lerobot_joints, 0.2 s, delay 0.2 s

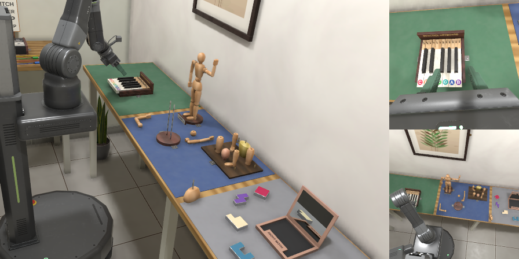R joints -39 35 133 -135 29 -12, 390 222 134, 63 5 -78, 5 -100 -3, 60. Torso joints 521. Base. Camera -211 -1418 799, 48 73 -48, 86 -49 13
{"j1.pos": -38.5, "j2.pos": 34.9, "j3.pos": 132.7, "j4.pos": -134.7, "j5.pos": 29.4, "j6.pos": -11.6, "grip.pos": 54, "t1.pos": 520.6, "forward.pos": 0.0, "left.pos": 0.0, "turn_left.pos": 0.0}

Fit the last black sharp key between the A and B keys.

{"done": true}
